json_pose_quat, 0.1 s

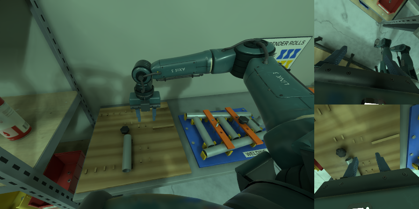R 455 -140 111, -1 0 -100, -32 -95 0, 51. L 201 421 175, 0 1 -100, 8 -100 -1, 110. Base. Head -24 40. Camera 107 -35 489, 70 -31 -64, -41 -91 0
{"right": {"position": [0.455, -0.140, 0.111], "rotation": [0.001, 0.987, -0.162, -0.005], "gripper": 0.051}, "left": {"position": [0.201, 0.421, 0.175], "rotation": [0.003, -0.999, -0.041, 0.000], "gripper": 0.110}, "base": [0.000, 0.000, 0.000], "head": [-0.417, 0.698]}

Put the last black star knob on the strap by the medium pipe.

{"right": {"position": [0.475, -0.091, 0.103], "rotation": [0.001, 0.998, -0.067, -0.005]}}
